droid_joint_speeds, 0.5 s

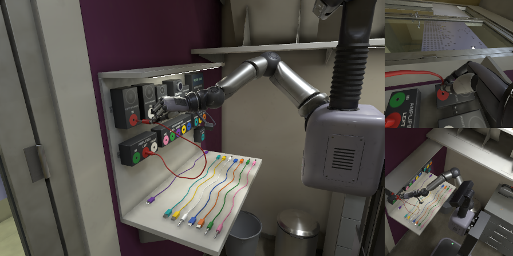R joints 134 25 58 111 13 29 -97, 548 117 352, 78 21 -59, 21 80 56, 0, tips 10 31 106, 14 44 106, 5 37 55, -8 36 48. Torso joints 802. Base. Camera 143 675 534, 42 -86 -30, -90 -43 -4

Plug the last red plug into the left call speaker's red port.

[-0.01, -0.04, -0.02, -0.08, 0.02, -0.04, 0.00, 1.00, 0.000, 0.000, 0.000, 0.000, 0.000, 0.000, 0.000, 0.000, 0.000, 0.000, 0.000, 0.000, 0.000, 0.000, 0.000, 0.000]
